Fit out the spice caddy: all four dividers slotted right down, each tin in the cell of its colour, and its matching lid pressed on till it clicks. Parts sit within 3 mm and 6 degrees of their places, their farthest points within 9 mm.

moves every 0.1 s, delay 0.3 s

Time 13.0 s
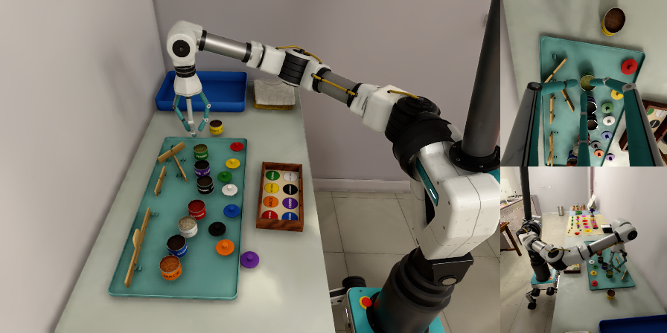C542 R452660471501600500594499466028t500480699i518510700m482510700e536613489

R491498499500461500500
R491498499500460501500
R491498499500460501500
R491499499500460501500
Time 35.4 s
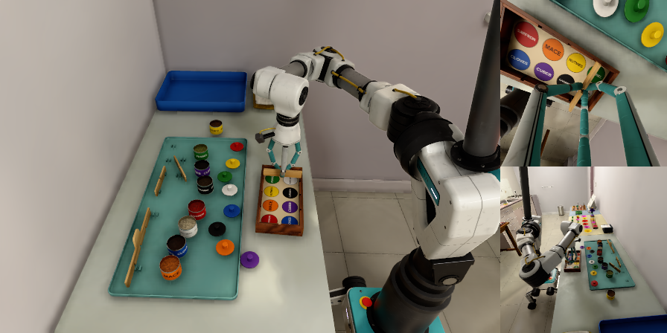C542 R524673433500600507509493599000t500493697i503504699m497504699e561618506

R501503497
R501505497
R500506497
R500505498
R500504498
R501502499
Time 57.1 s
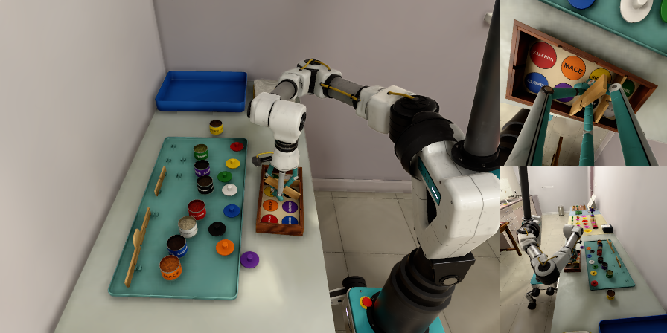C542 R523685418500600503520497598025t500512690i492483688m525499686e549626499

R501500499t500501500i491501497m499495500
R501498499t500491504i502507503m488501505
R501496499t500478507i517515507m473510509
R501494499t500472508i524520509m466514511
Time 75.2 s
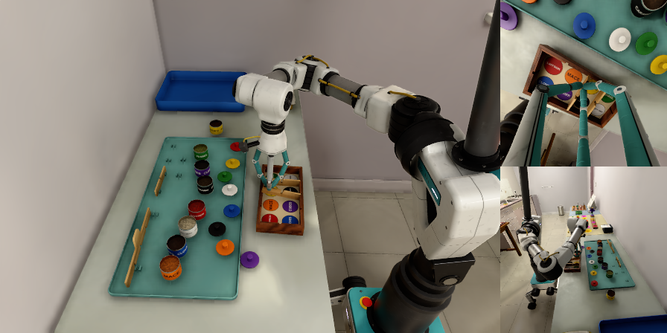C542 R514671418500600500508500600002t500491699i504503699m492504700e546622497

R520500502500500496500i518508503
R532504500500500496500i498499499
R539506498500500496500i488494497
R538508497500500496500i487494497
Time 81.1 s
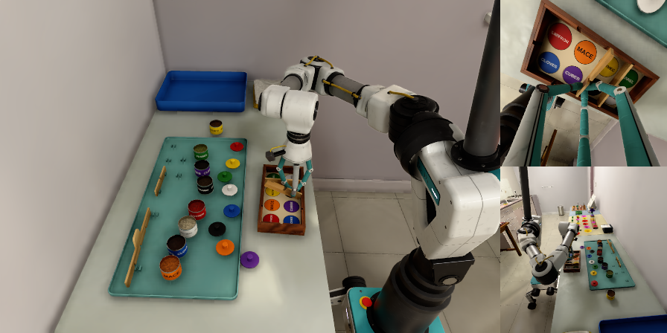C542 R532678417501600500508500600000t500493699i503504699m497504698e552624501

hold
R501498499t500530486i467478478m534478479
R501497498t500528487i469480480m532479481
R501496499t500527488i470480481m530480482
R501495499t500526488i471481482m529481483
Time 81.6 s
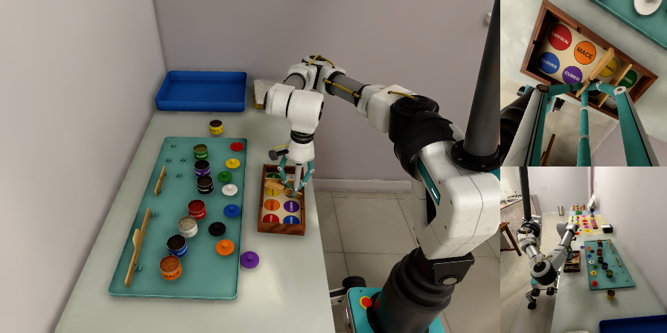C542 R532678418498600500508500600000t500493699i503504699m497504698e553623501

R501494499t500525489i472482483m529481484
R501493499m528482484
R501493498t500524490i473482484
R502493498m528482485
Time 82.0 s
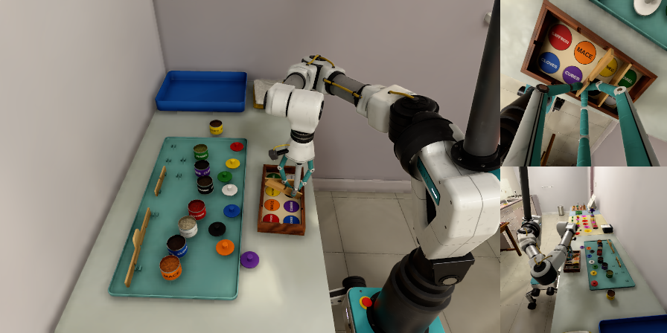C542 R532677418498600500508500600000t500492699i503504699m496504698e553623501

R502493498m527482485
R503493499
R503493499i474483485
R502493499
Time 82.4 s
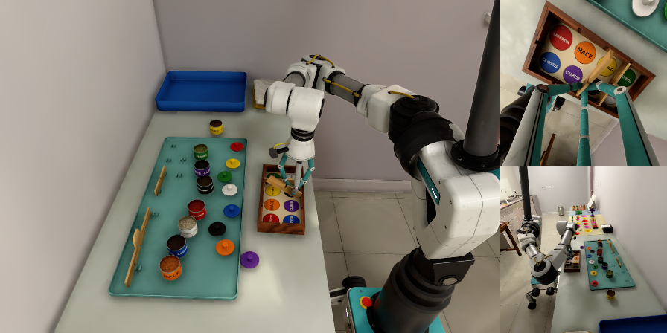C542 R532676417498600500508500600000t500492699i503504699m496504698e552623501

hold
hold
hold
hold
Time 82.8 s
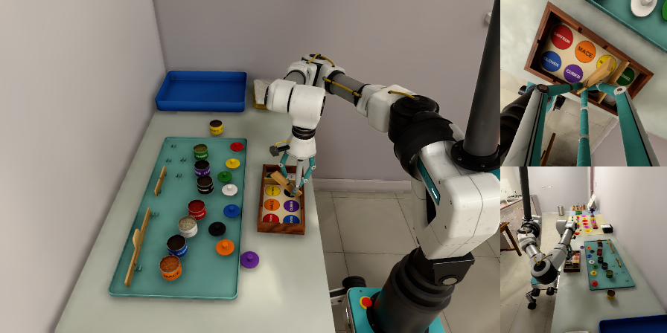C542 R532674418498600500508500600000t500492699i503504699m496504699e552622501

R502498498t500533484i463476475m538476475
R502500498t500536481i459474471m542474471
R502502499t500537481
R501504499m542473471
R500505499i459473471
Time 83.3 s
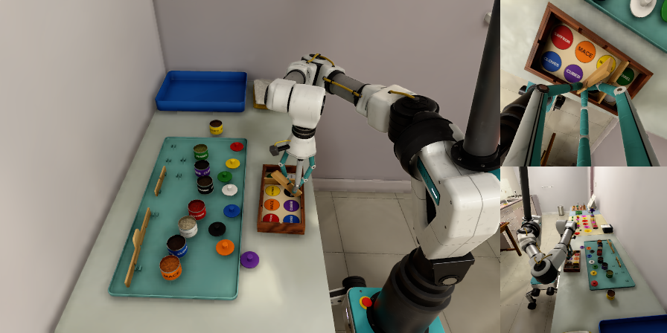C542 R532674418498600500508500600000t500492699i503504699m496504698e552622501

R500505499
R499506499
R498506499500500498500
R497506499500500496500
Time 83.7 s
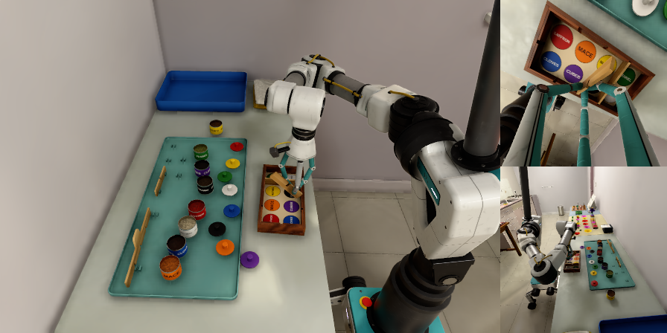C542 R532675417498600500508500600000t500493698i503505699m497505698e552622501

R496506499500500494500
R495505500500500494500
R494504500500500494500
R494503500499500494500
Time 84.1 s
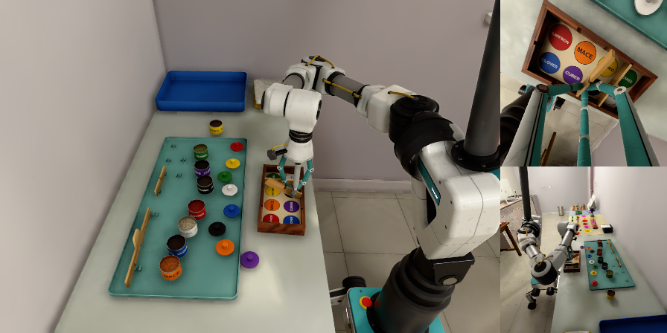C542 R531677417501600500508500600000t500493698i503505699m497505698e552624501

R494503499499500494500
R495502499
R497501499500500497500
hold
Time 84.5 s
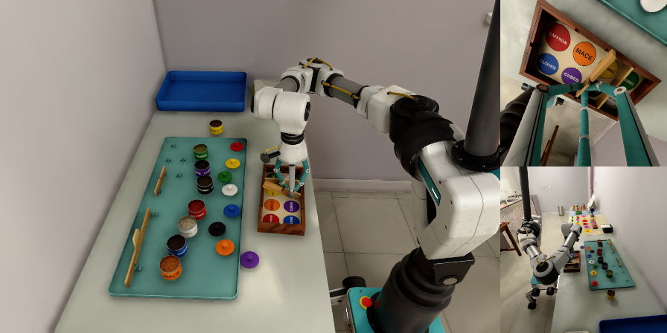C542 R530679418507600500508500600000t500493698i503505699m497505698e551625500

hold
hold
R500497499500500499500
R499495499500500497500
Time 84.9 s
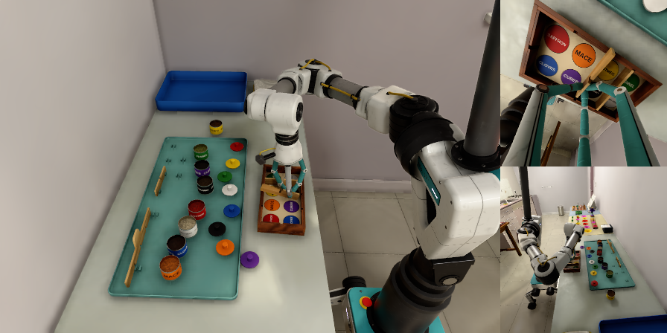C542 R529679418512599499508500600000t500493698i503505699m497505698e550626499

R499492499500500493500
R498490499500499491500e493497496
R498488499500499489500e491493495
R498488499500499488500e491489495
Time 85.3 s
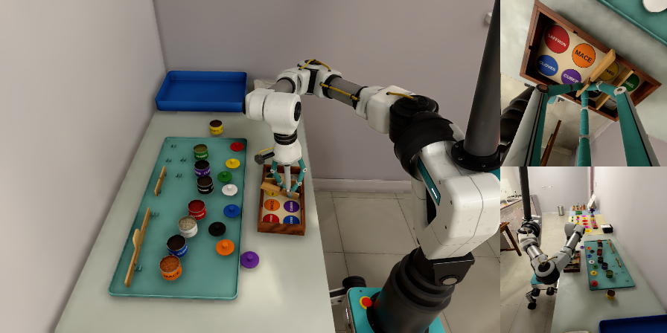C542 R529679418514599499508500600000t500493698i503505699m497505698e550626499

R498490499500499489500e492488495
R499492499500499490500e494490496
R502494500500499493500e498491499
R504496501e502492502
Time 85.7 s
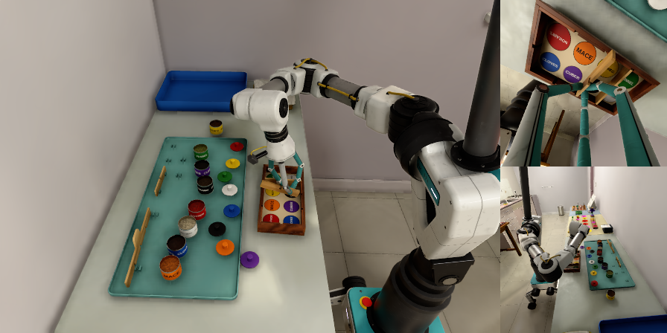C542 R529676418524597499507499600000t500493698i503505699m497505698e546624497

R506498503501500498500
R506499503
R505501502500500499500
R503502501
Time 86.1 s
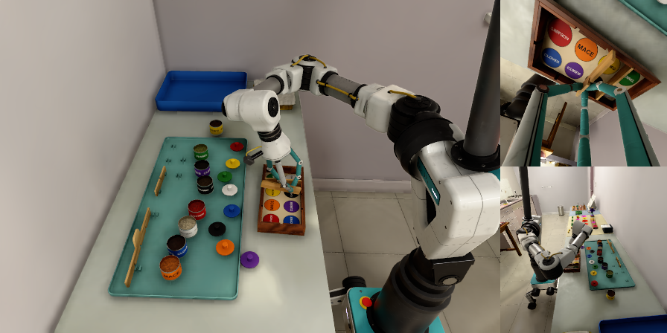C542 R530674418533594500506498600000t500493698i503505699m497505698e545621496

R502502500
R501502499
hold
hold
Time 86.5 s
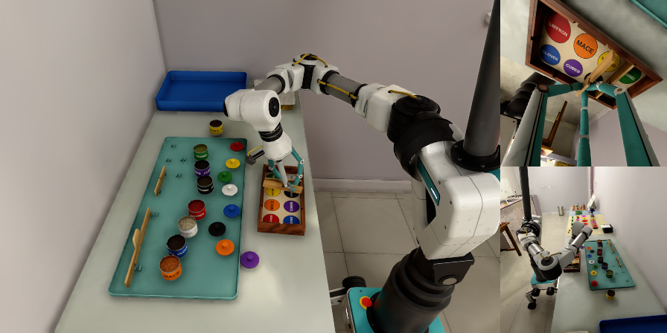C542 R531674419534594500506498600000t500493698i503505699m497505698e546620497

hold
hold
R501497499t500533484i462475474m539475475
R500494499t500531485i464477476m536476477
R500492499t500529487i466478478m534477479
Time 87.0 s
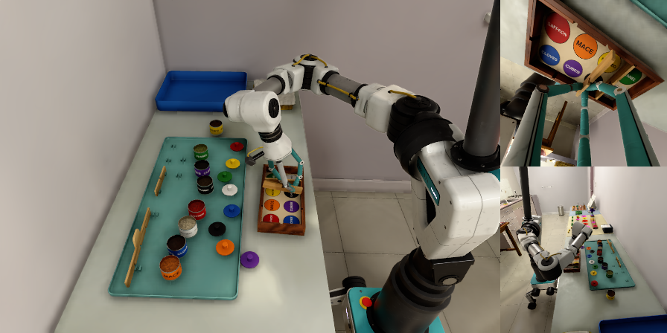C542 R531675419534594500506498600000t500493698i503505699m497505698e546621497

R500491499t500528487i468478479m533478480
R502492499t500527488i469479480m532479481
R504494499i469479481
R505497499t500526488i470480481m531479481
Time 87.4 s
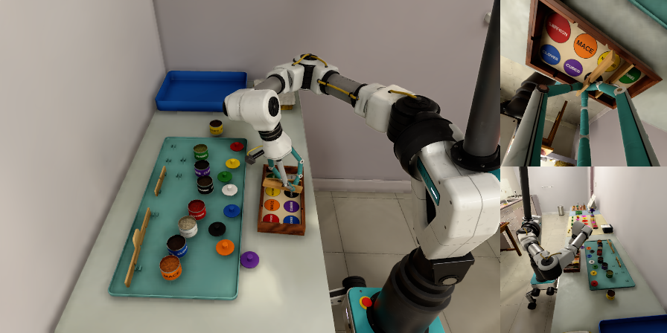C542 R531673419534594500506498600000t500493698i503505699m497505698e546620497

R505500499t500526489m531480482
R503502499i470480482m530480482
R502504499i471480482
R501504499
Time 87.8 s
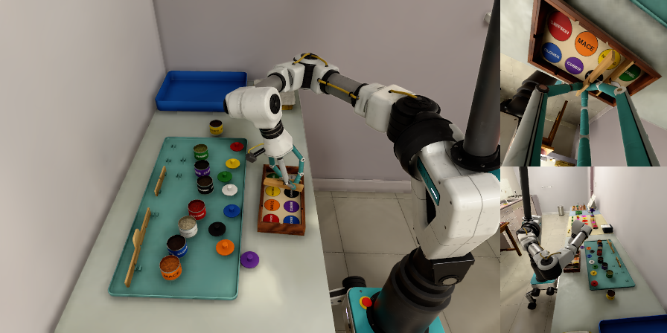C542 R532672419534594500506498600000t500493698i503505699m497505698e546620497

R500504499m530480483
R499503499t500525489
R499503499
hold
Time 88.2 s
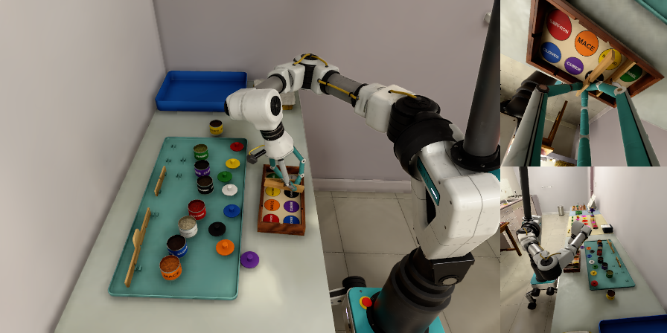C542 R532673419534594500506498600000t500493698i503505699m497505698e546620497

R500501499
hold
hold
hold
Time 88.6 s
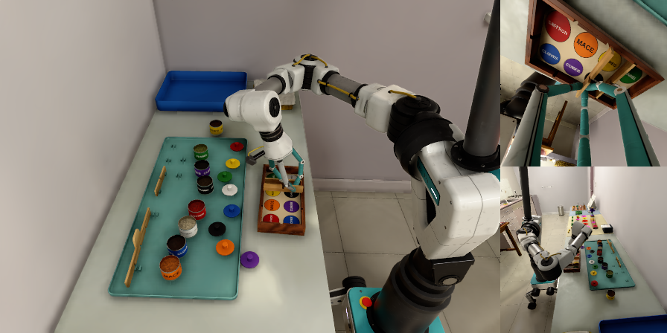C542 R532674419535594500506498600000t500493698i503505699m497505698e546621497

R500499499
hold
hold
R500499499
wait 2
R500500499t500513495i485490492m516490492
Rt500501500i500500501m500500501
Rt500499500i501500500m499500500
Rt500498500i501500500m499500500
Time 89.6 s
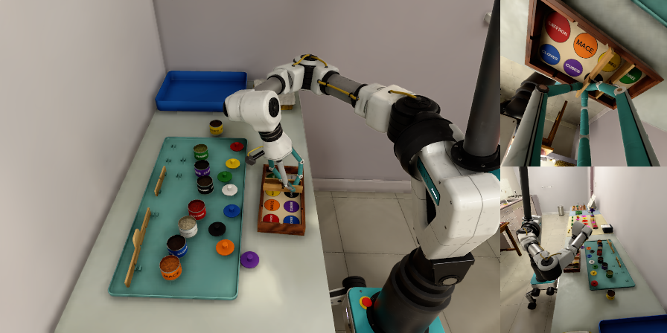C542 R531674419535594500506498600000t500493698i503505699m496505698e546621497

Ri501500499m499500499
Rt500498499i501501499m498501499
Rt500491500i509504500m492503500
Rt500490501i510503500m492503501
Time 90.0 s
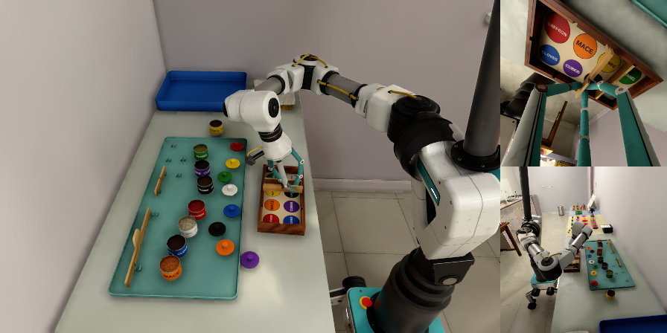C542 R531675419535594500506498600005t500490699i506506700m494506699e546621497

Rt500494501i508502500m493502501
Rt500500501
hold
hold
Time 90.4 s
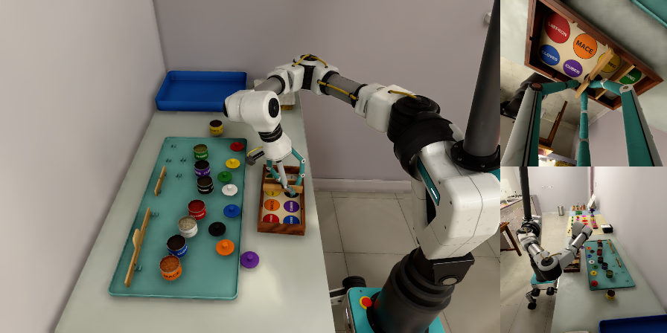C542 R531675419534594500506498600022t500481699i514509699m487509699e546621497

Ri500499500
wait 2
R500499500501500503500
R499499501501500505500
R497498501501500509500
R495498501500501512500
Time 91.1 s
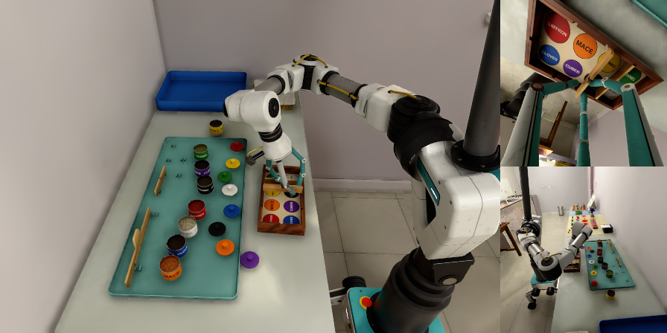C542 R531675419534594500506498600023t500482700i516509699m485509699e546621497

R493499501500501515500
R493499500500501517500
R493500500501501517500
R493500500501501516500
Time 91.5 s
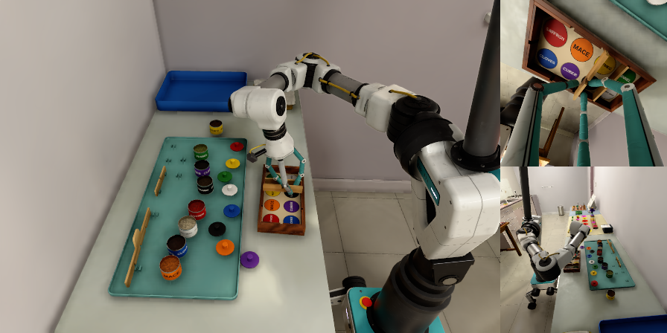C542 R529675420525597500507498600023t500482700i516509699m485509699e547620498

R494500499500500513500
R496499499500500510500
R498499498500500507500
hold
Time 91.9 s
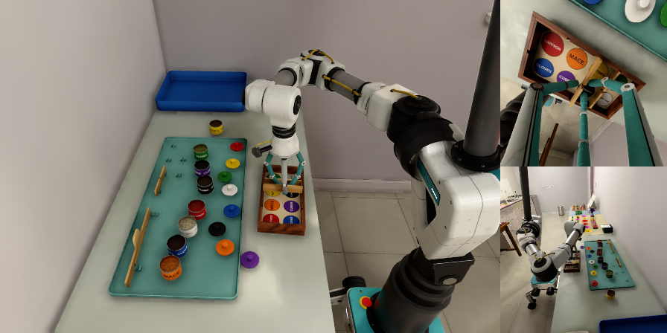C542 R525675420507600500508499600023t500482700i516509699m485509699e551618501

R500499498
hold
hold
Rt500503500i498499500m502498500
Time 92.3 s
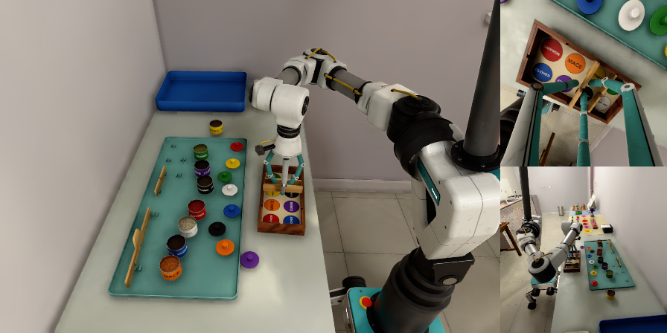C542 R524675420500600500508500600023t500482700i516509699m485509699e553618502

Rt500506500i496498500m504497500
hold
Rt500506500i496498500m504497500
Rt500506500i496498500m504497500
Rt500506500i496498500m504498500
Rt500501499i496497500m501500500
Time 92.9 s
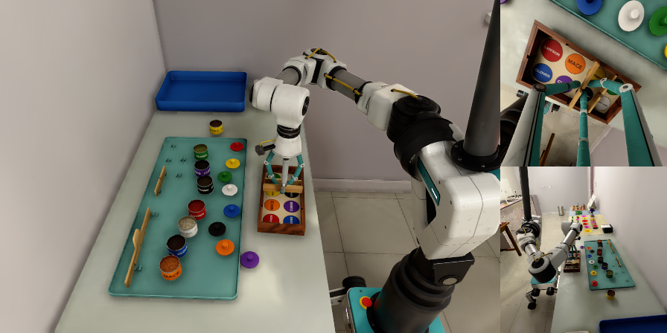C542 R524675420499600500508500600014t500487700i512507699m488507699e553618502

Rt500500499i496497500m499500500
Ri496496500
Rt500507498i494496497m508495497
Rt500520492i480488489m523486489
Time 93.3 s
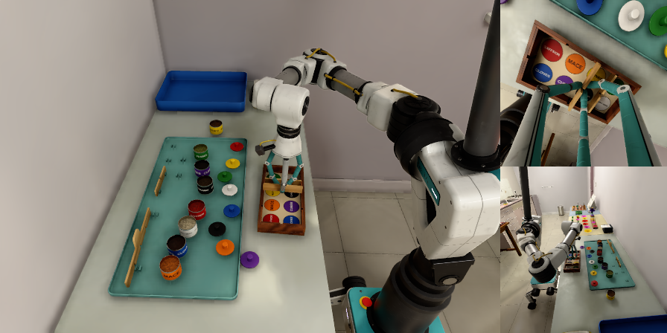C542 R524675420499600500508500600008t500491700i509506700m491506700e553618502

Rt500531485i468480480m535479480
Rt500534483i466477478m534477479
R501498499t500532485m535477478
R501497499t500530486i466477478
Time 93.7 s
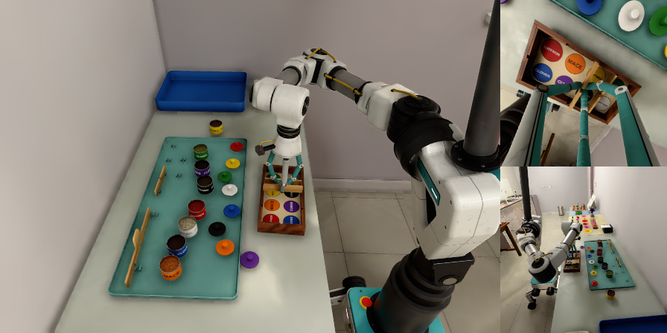C542 R524675420499600500508500600002t500491699i504505699m495505698e553618502

R501496499
hold
hold
hold
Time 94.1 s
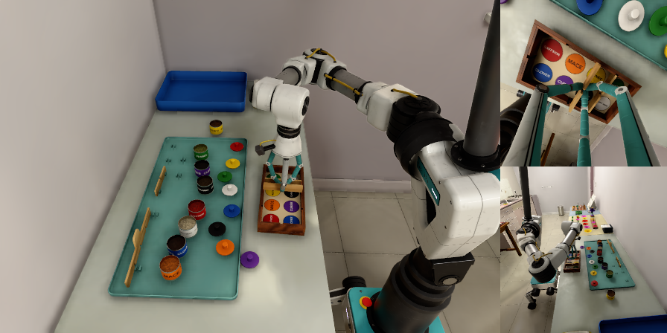C542 R524675420499600500508500600000t500493698i503505698m496505698e553618502

R501499497501500500500
R501500495
R501501494502500500500
R501502495e496498497
R501502496
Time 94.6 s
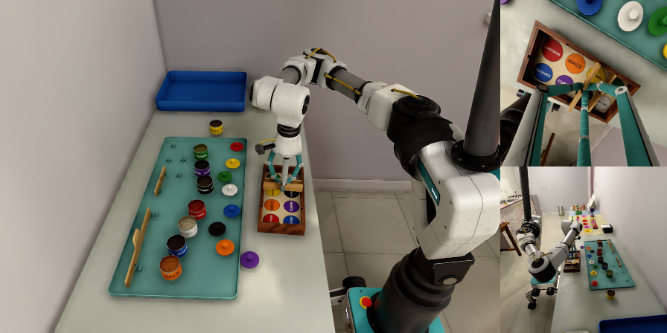C542 R524675420499600500508500600000t500493698i503505698m496505698e553618502

R501502498501500500500
hold
hold
hold
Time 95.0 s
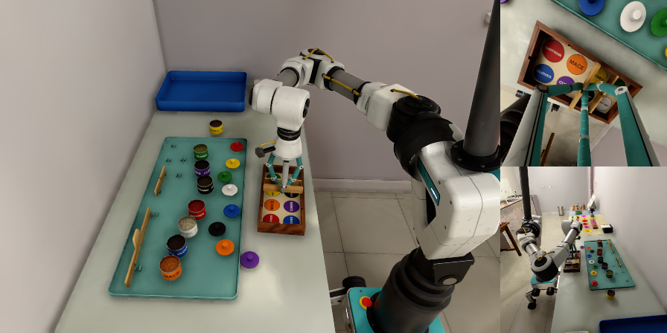C542 R524676419500600502508498600000t500493698i503505698m496505698e550617500

R501500498
hold
R501500497
hold
R500500497499500500500
R500500497
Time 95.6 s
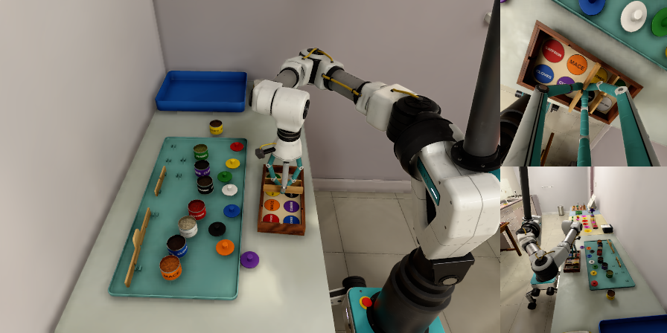C542 R524676419500600503508498600000t500493698i503505698m496505698e550617500

hold
R501500497
R501499497
hold
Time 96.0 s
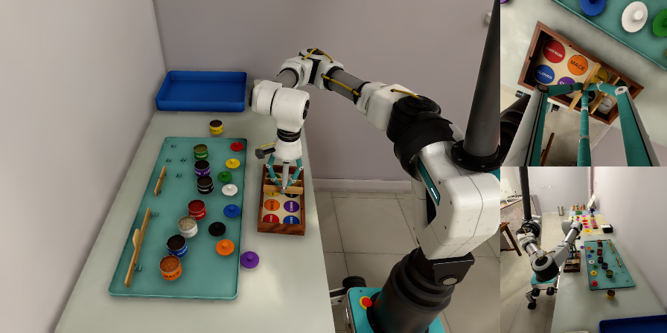C542 R524676418500600502508498600000t500493698i503505698m496505698e550617500

R501499498
R501499499
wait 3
R501500499
hold
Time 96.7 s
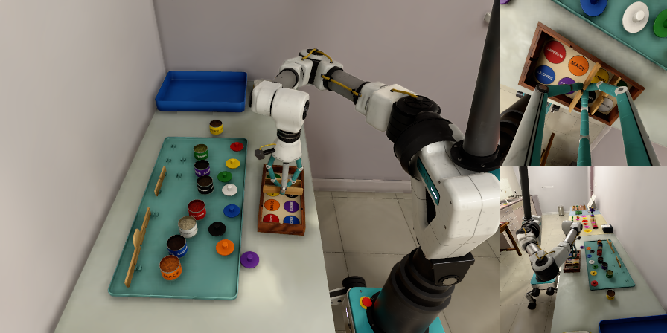C542 R524676418500600502508498600000t500493698i503505698m496505698e549617500

R501502499
R501503499
R501504499
R501504499
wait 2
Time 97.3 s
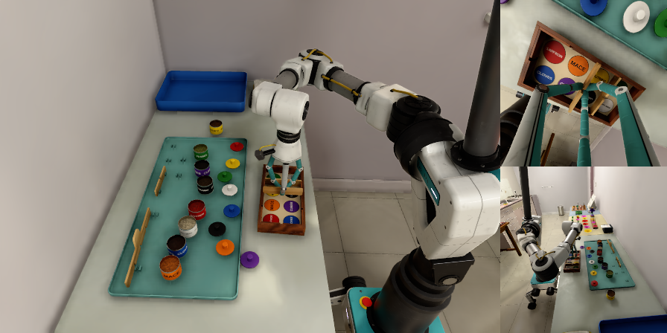C542 R524677418500600502508498600000t500493698i503505698m496505698e550618500

hold
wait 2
R501502499
R501503499
R501504498
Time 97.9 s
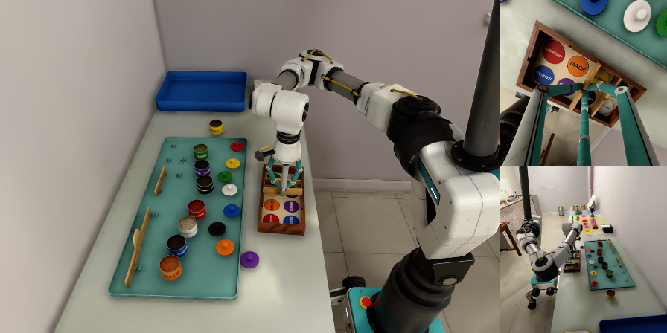C542 R524678418500600502508498600000t500494698i503505698m496505698e550618500

hold
hold
R501501499
R501501499
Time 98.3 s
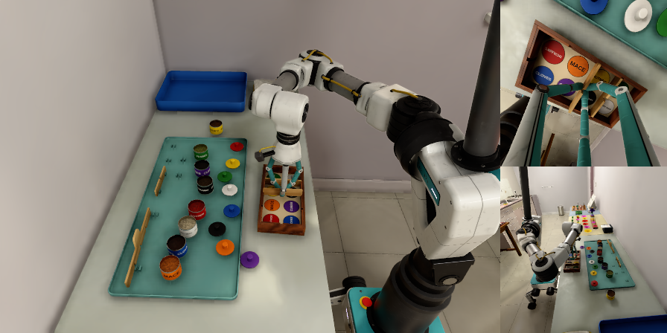C542 R524679418500600502508498600000t500494698i503505698m496505698e550618500

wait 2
R501501499
R501503499
R501504499
R501506499
R501506499
R501507499
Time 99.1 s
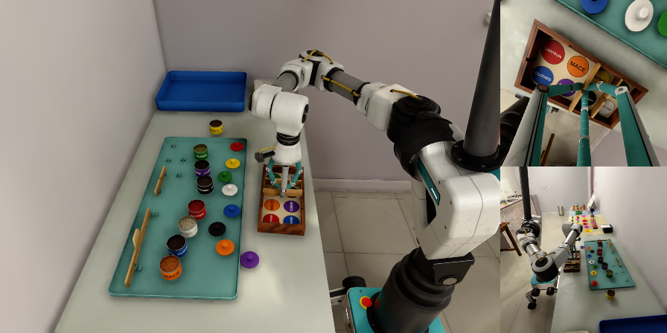C542 R524679418500600502508499600000t500494698i503505698m496505698e550619500

R501507499
R501507499
R501507499
R501507499
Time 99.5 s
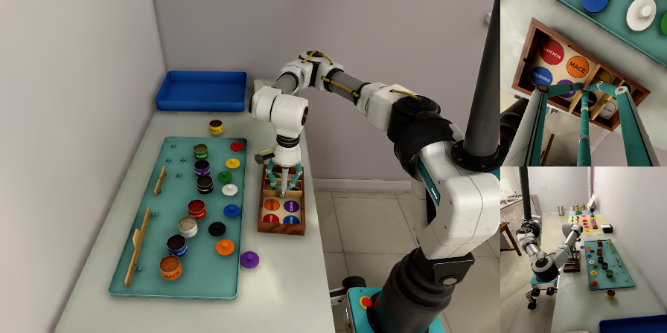C542 R524681418500600502508499600000t500494698i503505698m496505698e550619500

R501506499
R501505499
hold
R500499499
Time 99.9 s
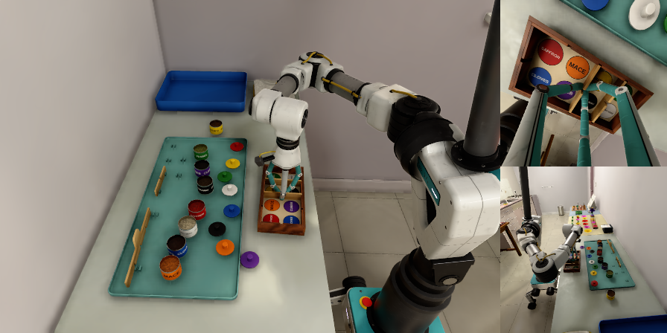C542 R524682418500600502508499600000t500494698i503505698m496505698e550620500

R501499499
hold
hold
hold
hold
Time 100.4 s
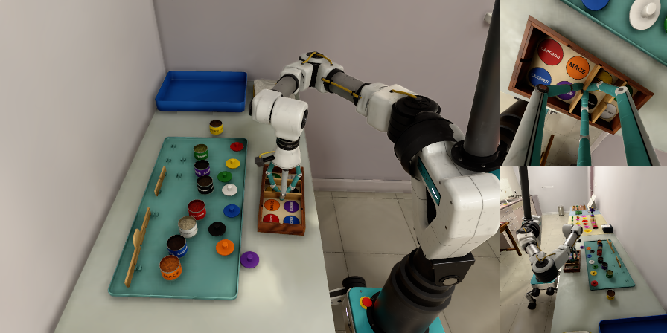C542 R524683418500600502508499600000t500494698i503505698m496505698e550620500

Rt500524489i472481483m528481483
Rt500509497i489492495m511492495
Rt500499500i501500500m499500500
Rt500499500i501500500m499500500
Rt500499500i501500500m499500500
R501499499t500499500i501500500m499500500
Rt500495500i505502500m495502500
Rt500489500i511504500m489504500
Rt500491501i511503501m490503501
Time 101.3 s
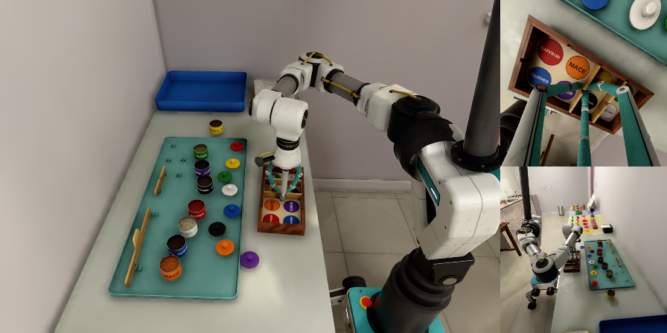C542 R524683418500600502508498600005t500491698i506507699m494507699e550620500

Ri507501501m494501501
hold
hold
R501498499
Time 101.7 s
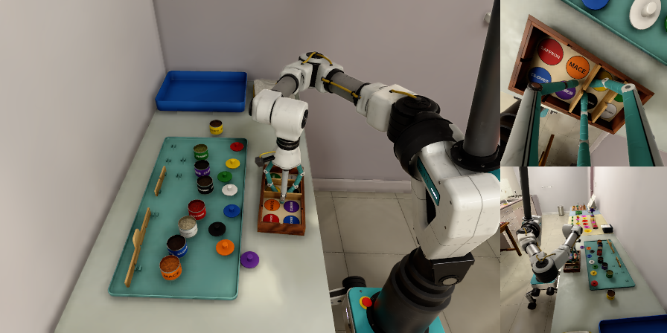C542 R524683418500600502508498600025t500481699i516510699m484510699e550620500

R501497499
R501496499
R501496499
R501496499
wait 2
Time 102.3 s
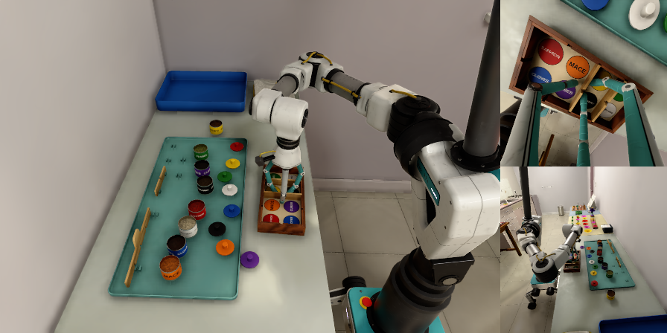C542 R524682418500600502508498600026t500481699i517510700m483510700e550620500

hold
R499491499t500499500m499500500
R496483500
R484472502500505500500
R470465505500511500500
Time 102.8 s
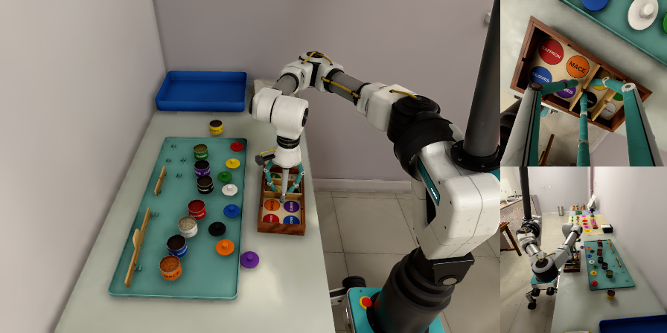C542 R524681418500600502508498600026t500481699i517510700m483510700e550620500

R453467507500520500500
R441474510500528500500
R432484512500534500500e482493487
R428491513500537500500
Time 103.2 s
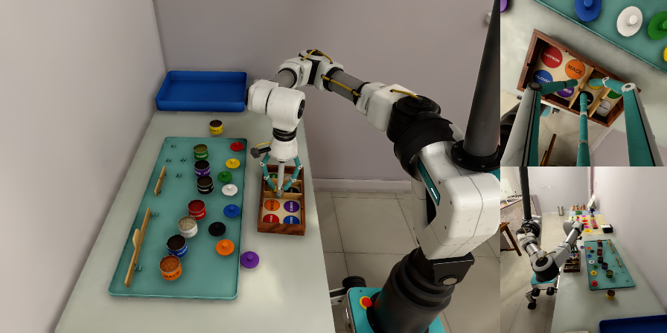C542 R520675419500600501512499599027t500480699i517510700m483510700e549617499

R427495513500539501500
R427497513500539501500
R427499513501539501500
R427499513501539501500
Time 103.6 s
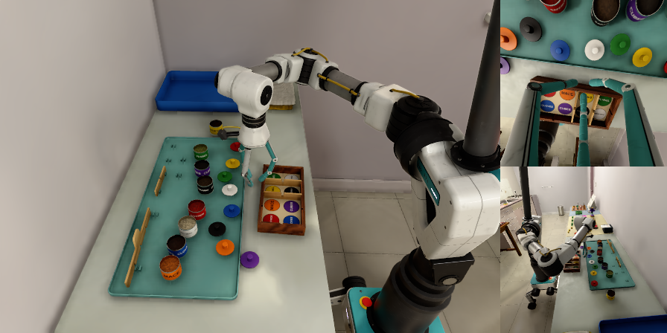C542 R499668422501600501544499590027t500480699i517510700m483510700e543615495

R427499513501539502500
R427499513500539502500
R426499514500539502500
R426499513500538502500
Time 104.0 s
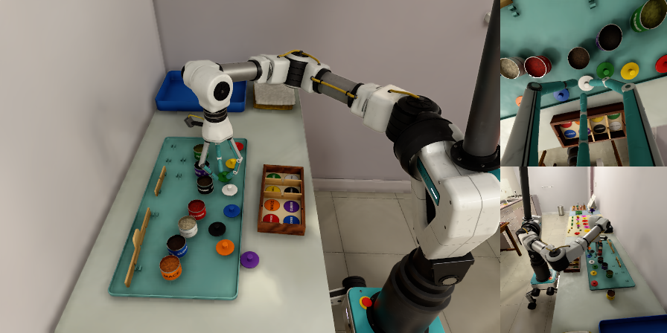C542 R475668426502600500578498562027t500480699i517510700m483510700e534614488

R427500513501534502500
R431502512501529502500
R443506510501520501500
R457509507
